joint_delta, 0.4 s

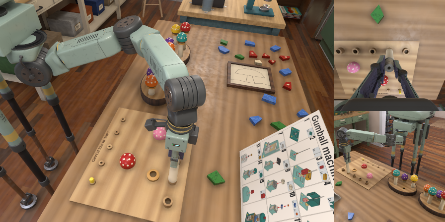R joints -17 110 89 79 70 95 121, 755 -233 149, 0 0 -100, -6 -100 0, 20. Torso joints 590. Base. Camera 759 -581 689, -7 70 -71, 99 15 5

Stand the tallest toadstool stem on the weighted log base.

R503512491487492515505492 B500500500
